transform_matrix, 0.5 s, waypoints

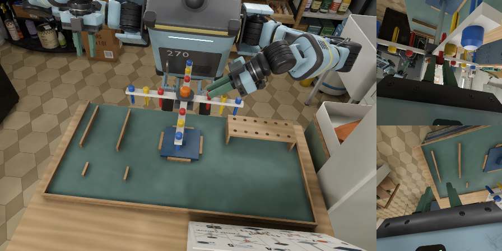R 345 -335 1131, 27 0 -96, 1 100 0, 33. L 469 86 1126, 15 -82 -56, 98 18 1, 17. Base. Camera 1061 30 1630, -66 -1 -75, -8 99 7
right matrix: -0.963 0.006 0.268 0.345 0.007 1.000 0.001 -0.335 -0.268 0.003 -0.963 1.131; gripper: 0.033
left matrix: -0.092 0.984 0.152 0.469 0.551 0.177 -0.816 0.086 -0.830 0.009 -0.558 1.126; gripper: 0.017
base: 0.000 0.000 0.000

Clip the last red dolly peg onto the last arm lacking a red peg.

right matrix: -0.964 0.006 0.268 0.346 0.007 1.000 0.001 -0.335 -0.268 0.003 -0.964 1.131
left matrix: -0.096 0.984 0.150 0.469 0.566 0.178 -0.805 0.085 -0.819 0.008 -0.574 1.110; gripper: 0.033
